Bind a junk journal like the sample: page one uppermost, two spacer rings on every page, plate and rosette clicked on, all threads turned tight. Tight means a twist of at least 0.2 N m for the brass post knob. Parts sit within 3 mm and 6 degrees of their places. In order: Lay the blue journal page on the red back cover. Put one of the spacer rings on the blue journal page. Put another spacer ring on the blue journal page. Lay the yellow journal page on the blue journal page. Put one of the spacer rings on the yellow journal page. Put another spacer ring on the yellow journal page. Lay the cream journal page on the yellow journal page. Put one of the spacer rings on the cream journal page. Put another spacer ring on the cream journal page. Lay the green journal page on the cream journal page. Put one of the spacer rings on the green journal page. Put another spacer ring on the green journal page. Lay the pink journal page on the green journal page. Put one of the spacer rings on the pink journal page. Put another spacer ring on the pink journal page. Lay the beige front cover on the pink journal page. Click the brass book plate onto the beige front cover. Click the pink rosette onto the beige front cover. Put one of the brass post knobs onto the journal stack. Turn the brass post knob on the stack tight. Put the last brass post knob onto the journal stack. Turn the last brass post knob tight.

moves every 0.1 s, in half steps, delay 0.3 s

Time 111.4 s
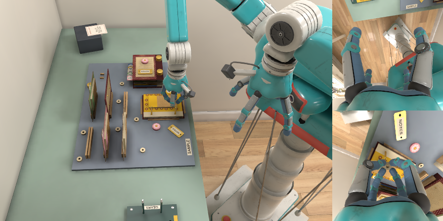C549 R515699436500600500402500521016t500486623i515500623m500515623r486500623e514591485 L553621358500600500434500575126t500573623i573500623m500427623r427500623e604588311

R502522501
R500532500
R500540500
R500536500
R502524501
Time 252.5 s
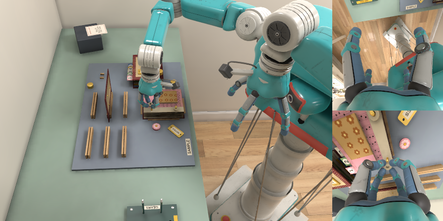C549 R493701434500600500416500445015t500486623i514500623m500515623r486500623e510638504 L552621359500600500435500576126t500573623i573500623m500427623r427500623e603587311

R502516501
R500514500
R500508500
hold
hold
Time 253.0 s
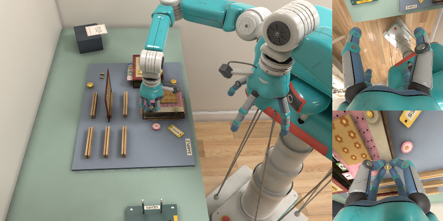C549 R493705434500600500416500445015t500486623i514500623m500515623r486500623e511641503 L552621359500600500435500576126t500573623i573500623m500427623r427500623e603587311

Rt500501500r501500500
R500500500i499500500m500499500
R502498501t500499500i501500500m500501500r499500500
R502494501t500498500i502500500m500502500r498500500
R500478500t500496500i504500500m500504500r496500500
R495456502t500495500i505500500m500505500r495500500
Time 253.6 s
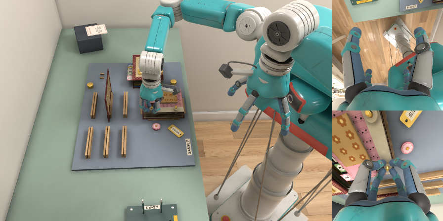C549 R493706434500600500416500445015t500486623i514500623m500515623r485500623e511642503 L552621359500600500435500576126t500573623i573500623m500427623r427500623e603587311

R470442509500494500500t500488500i512500500m500512500r488500500
R443438516500488500500t500489500i511500500r489500500
R423438521498486499500
R413438525498484499500
R410438526500482500500
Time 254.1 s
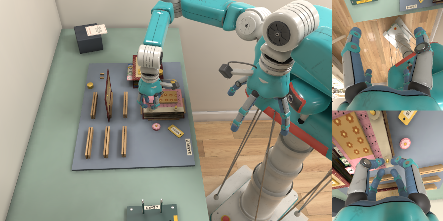C549 R490699435499600500417500444028t500480623i520500623m500520623r480500623e510637504 L552621359500600500435500576126t500573623i573500623m500427623r427500623e603587311

R411438524500482500500m500501500
R413440523500484500500
R418444523500484500500
R435456518500488500500
R455468513500492500500
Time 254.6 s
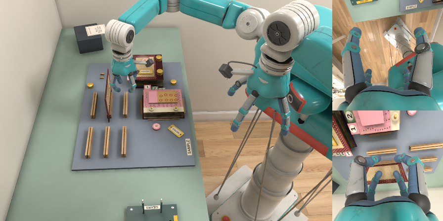C549 R467682441500600500427500432043t500472623i528500623m500528623r472500623e508631501 L552621359500600500435500576126t500573623i573500623m500427623r427500623e603587311

R479482508
R494492504501498503500
hold
hold
R501520503
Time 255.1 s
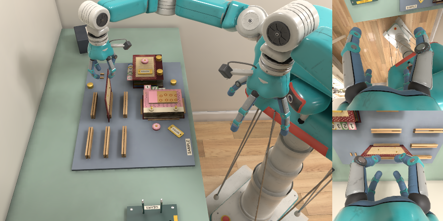C549 R451672445501600499433500426044t500472623i528500623m500529623r471500623e503631494 L552621359500600500435500576126t500573623i573500623m500427623r427500623e603587311

R503544503
R503564503
R501570503
R501562503
R502546501
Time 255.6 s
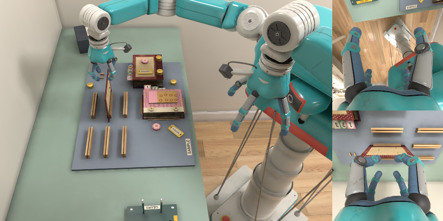C549 R451677445500600500434500425044t500472623i528500623m500529623r471500623e504632495 L552621359500600500435500576126t500573623i573500623m500427623r427500623e603587311

R502524501
hold
hold
hold
hold
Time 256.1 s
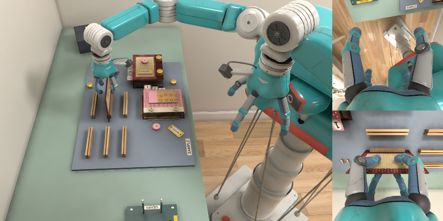C549 R451692445500600500434500425044t500472623i528500623m500529623r471500623e505638495 L552621359500600500435500576126t500573623i573500623m500427623r427500623e603587311

hold
R502496501
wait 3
Rt500506500i495500500m500495500r505500500
hold
Ri495500500m500495500r505500500
Rt500506500i495500500m500495500r505500500
Rt500505500i495500500m500495500r505500500
Rt500505500i495500500m500495500r505500500
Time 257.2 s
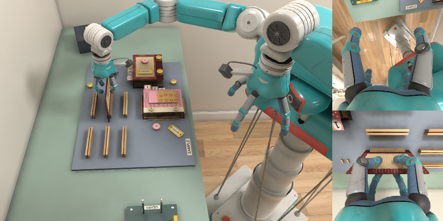C549 R452691445500600500434500425035t500477623i525500623m500525623r475500623e505638495 L552621359500600500435500576126t500573623i573500623m500427623r427500623e603587311

Rt500506500i495500500m500495500r506500500
Rt500505500i495500500m500495500r506500500
Rt500506500i495500500m500495500r506500500
Rt500506500i494500500m500494500r506500500
Rt500506500i494500500m500494500r506500500
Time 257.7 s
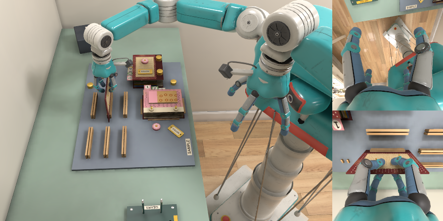C549 R452691445500600500434500425019t500485623i518500623m500518623r483500624e505638495 L552621359500600500435500576126t500573623i573500623m500427623r427500623e603587311

Rt500506500i494500500m500494500r506500500
Rt500506500i494500500m500494500r506500500
Rt500500499i494500499r501500499
Ri493500500m500499499
Rt500505497i496500498m500494497r506500497
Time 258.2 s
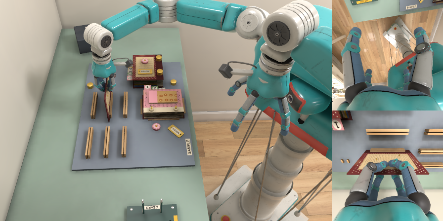C549 R452691445500600500434500425006t500492624i511500624m500512624r489500624e505638495 L552621359500600500435500576126t500573623i573500623m500427623r427500623e603587311

Rt500510496i492500495m500490495r512500495
Rt500513495i488500492m500485492r517500492
R502486501t500512494i486500491m500484491r517500491
R502464501
R502436501
R502414501498502499500
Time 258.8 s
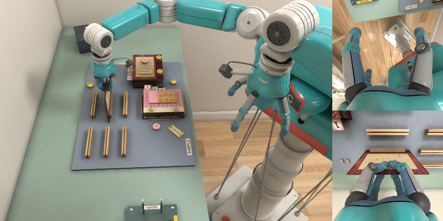C549 R452691445500600500434500425003t500493624i508500624m500510624r491500624e505638495 L552621359500600500435500576126t500573623i573500623m500427623r427500623e603587311

R511422505494508493500
R521452511489518486500
R530482517484524482500
R532496521482526481500
R533500519482526481500
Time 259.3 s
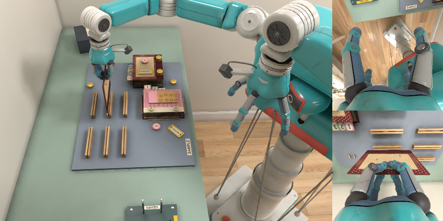C549 R452676446502600498432500427002t500493624i508500623m500509624r491500624e504632496 L552621359500600500435500576126t500573623i573500623m500427623r427500623e603587311

R534502517483526479500
R534502517483526479500e527478534 Le502500501
R533502519482526481500
R533502519482526481500i486499492m500486492r515499492
R533502519482526481500
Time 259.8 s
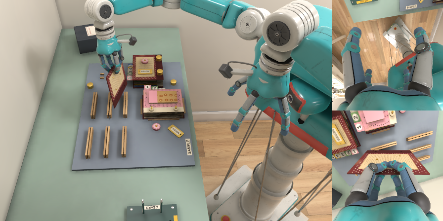C549 R461675450517597481417503445002t500493624i508500623m500509624r491500624e510629504 L552621359500600500435500576126t500573623i573500623m500427623r427500623e603587311

R533502519484526482500
R531500518484524482500
R530502516484522482500i486499491r515499491e527486523
R532504516484524482500i486499491r515499491e530512531
R534506522483526479500i486499491r515499491
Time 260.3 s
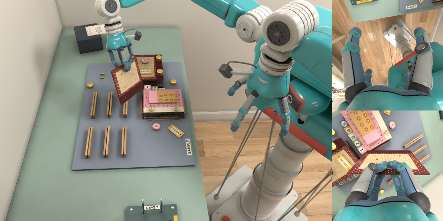C549 R471676454526587458406513468002t500493624i508500623m500509624r491500624e520618513 L552621359500600500435500576126t500573623i573500623m500427623r427500623e603587311

R536504522483528479500i486499491m499486492r515499491
R537502521483528479500i486499491m499486492r515499491
R535504520482526481500i486499491m499486492r515499491
R535504520482526481500i486498491m499486492r515498491
R535504520483526479500i486498491m499486492r515498491
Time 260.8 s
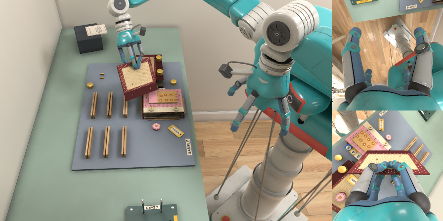C549 R479677457529575441404525485002t500493624i507500623m500509624r491500624e528623521 L552621359500600500435500576126t500573623i573500623m500427623r427500623e603587311

R538504519483526479500t500512493i486498491m499486492r515498491
R537504516480526480500i486498492r515498492e563558526
R536504518482526481500i486498492r515498492e567568521
R536504518483526479500i486498492r515498492e567560516
R536506518483526479500i486498491m499486492r515498491e571558512
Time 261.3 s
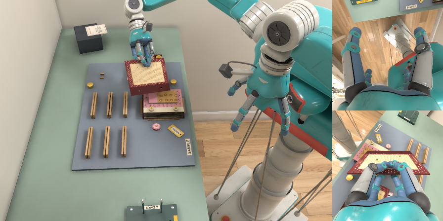C549 R488678462524559423409541503002t500493624i507500623m500509624r491500624e542634530 L552621359500600500435500576126t500573623i573500623m500427623r427500623e603587311

R537504516482526481500i486498491m499486492r515498491e572558505
R535512515482524481500i486498491m499486492r515498491e571560498
R529538513485520485500i486498491m499486492r515498491e557562490
R520558509490514489500i486498492r515498492e539552486
R511558505i486498492r515498492
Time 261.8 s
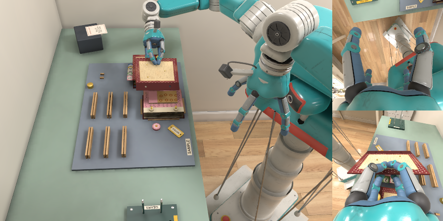C549 R497679466513542410421558516002t500493624i507500623m500509624r491500624e560650534 L552621359500600500435500576126t500573623i573500623m500427623r427500623e603587311

R504544502i486498492m499486493r515498492
R502522501i486498491m499486492r515498491
R500506500i486498491m499486492r515498491
Ri486498491m499486492r515498491
Ri486498491m499486492r515498491
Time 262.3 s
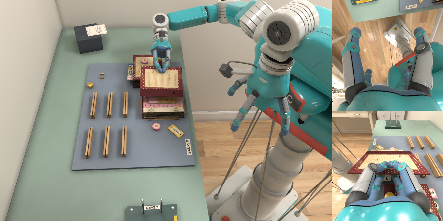C549 R502691467506534406428566519002t500493624i508500623m500509624r491500624e569662531 L552621359500600500435500576126t500573623i573500623m500427623r427500623e603587311

R502496495i486498492m499487493r515498492
R503498477499500497500i486498492m499487493r515498492
R504502460497498497500i486498492m499487493r515498492
R506502452497496497500i486498491m499487492r515498491
R505504454497496497500i486498491m499487492r515498491
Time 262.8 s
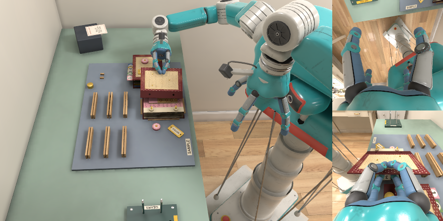C549 R502692467506534406428566519002t500493624i508500623m500509624r491500624e569663531 L552621359500600500435500576126t500573623i573500623m500427623r427500623e603587311

R504508471497498497500i486498491m499487492r515498491
R502514486i486498492m499487493r515498492
R502516495i486498491m499487493r515497491
R501512498i486498491m499487493r515497491
R500506500i486497491m499487493r515497491
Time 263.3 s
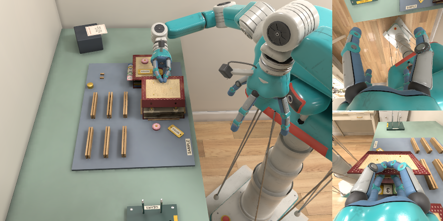C549 R503694456509531406429569516002t500493624i507500623m500509623r491500624e566666529 L552621359500600500435500576126t500573623i573500623m500427623r427500623e603587311

Ri486497491m499487493r515497491
R502498501i486497492m499487493r515497492
Ri486497492m499487493r515497492
Rt500508496i491498495m499491496r510498495
Rt500502499i498500499m500498499r503500499
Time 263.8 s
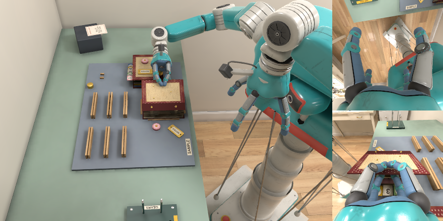C549 R503697456509531405430569516002t500493624i508500623m500509623r491500624e566668528 L552621359500600500435500576126t500573623i573500623m500427623r427500623e603587311

Rt500499500i501500500m500501500r499500500
Rt500498500i502500500m500502500r498500500
Rt500497499i503500499m500503499r497500499
Rt500494499i505500499m500505499r495500499
Rt500485498i515500499m500514499r486500498
Rt500488499i511500500m500512500r488500499
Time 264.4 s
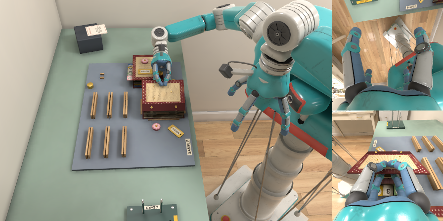C549 R503697456509531405430569516007t500491624i510500624m500511624r489500624e566668528 L552621359500600500435500576126t500573623i573500623m500427623r427500623e603587311

Rt500493500m500508501r492500500
Rm500501500r498500500
R500498500502500501500m500499500
R500498500508500501500
R502500501516500503500
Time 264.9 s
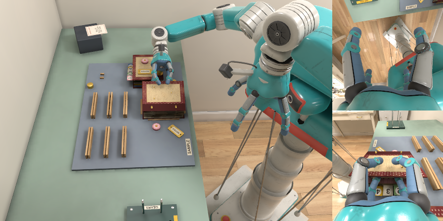C549 R503697456509531405430569516032t500478623i521500623m500523623r477500623e566668528 L552621359500600500435500576126t500573623i573500623m500427623r427500623e603587311

R502500501521500503500
R500500500523502502500
R499500502524502504500
R499500502524500504500
R500500500523500503500
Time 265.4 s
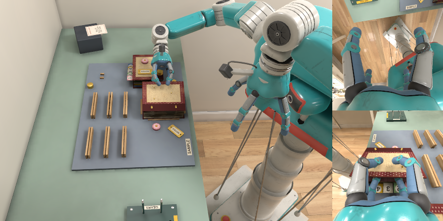C549 R503698456508543410429566524031t500478623i522500623m500522623r477500623e566664530 L552621359500600500435500576126t500573623i573500623m500427623r427500623e603587311

R500500500523502503500
R499502502523502503500
R499500502525500502500
R500500504525500502500r501500500
R500500511523500503500
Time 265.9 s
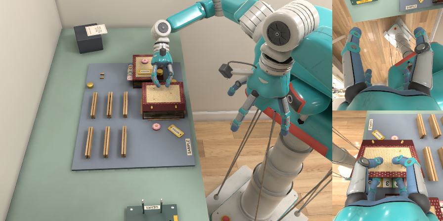C549 R503699456506562422427556539031t500478623i522500623m500522623r477500623e562654533 L552621359500600500435500576126t500573623i573500623m500427623r427500623e603587311

R499498517523500502500
R500496520523500502500e488472501
R501498518519500502500e496488500
R500498515514500502500e499492502
Re499494502
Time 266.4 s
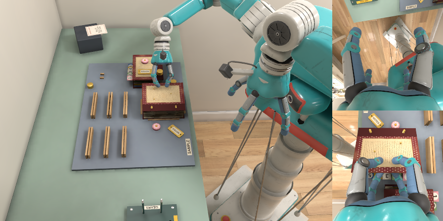C549 R503700459504578437426545550031t500478623i522500623m500522623r478500623e558643535 L552621359500600500435500576126t500573623i573500623m500427623r427500623e603587311

hold
hold
R504486486504500500500t500502500i499500500m500498500r501500500e493504497
R508474466512502499500t500506500i496500500m500495500r504500500e479504493
R515476437523502502500m500495500e442476483
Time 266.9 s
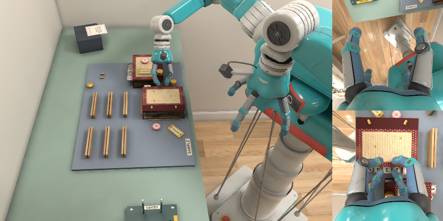C549 R503700462504583444425539554031t500478623i522500623m500522623r478500623e557641535 L552621359500600500435500576126t500573623i573500623m500427623r427500623e603587311

R519486412531500503500t500506500i495500500m500495500r504500500e401448467
R519490417528500501500t500506500i495500500m500495500r504500500e394438453
R516492435522500501500t500506500i495500500m500495500r504500500
R515494446517500501500t500506500i495500500m500495500r505500500
R514494447515500500500t500506500i495500500m500494500r505500500
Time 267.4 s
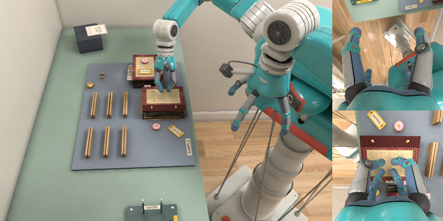C549 R506697447503592460425528560019t500485623i518500623m500517623r482500623e545636531 L552621359500600500435500576126t500573623i573500623m500427623r427500623e603587311

R511494461513502499500t500506500i495500500m500494500r505500500e440446443
R506494472511502500500t500506500i495500500m500494500r505500500e465510471
R509498475508500501500i495500500m500494500r505500500
R510498476509500500500i494500500m500494500r505500500
R509496474509500500500t500502499i493500499m500495499r506500500
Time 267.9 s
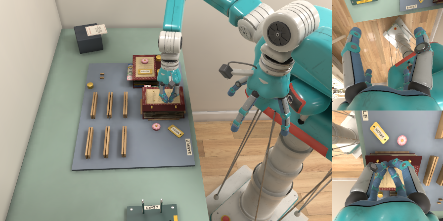C549 R509696435502597476426518565002t500494624i511500623m500510624r488500623e522618516 L552621358500600500435500576126t500573623i573500623m500427623r427500623e603587311

R507496475509500500500r507500499e477560479
R508496477507500499500t500505497i493500496m500493496r505500497e480560476
R508496477508500501500t500506497i492500496m500492496r507500496e479558469
R510498467511500500500m500492496e472568450
R518506444520500500500t500506497i491500496m500491496r508500496e455590404
